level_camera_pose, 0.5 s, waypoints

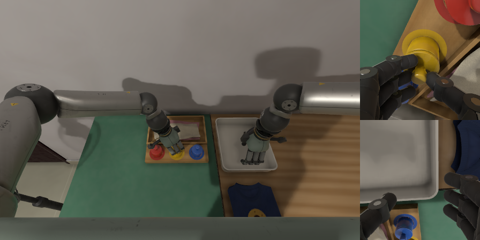R 275 626 283, -1 100 0, 1 0 -100, 59, tips 0 -39 145, 23 38 147, 0 38 146, -23 37 146. L -19 703 344, 28 96 1, -42 11 90, 14, tips 0 16 144, 23 -12 145, 0 -16 147, -23 -11 145. Base. Camera 799, 0 82 58, 100 0 0
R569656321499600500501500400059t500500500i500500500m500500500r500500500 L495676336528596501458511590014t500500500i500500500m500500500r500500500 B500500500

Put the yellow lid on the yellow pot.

L495677336528596501458511590014t500501500r500499500
